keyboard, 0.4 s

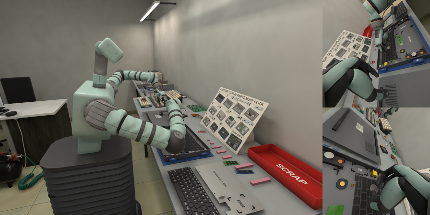R 80 476 1006, 1 100 0, 32 -1 95, 8, tips 14 25 90, 15 52 91, 5 37 54. L -6 372 1191, 1 100 1, -75 1 66, 21, tips 13 -16 104, 13 -62 105, 5 -36 62. Base. Camera 534, -1 32 95, 100 3 0

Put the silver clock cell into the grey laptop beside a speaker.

R> a47 f18 w3 q6 x8 L> x1
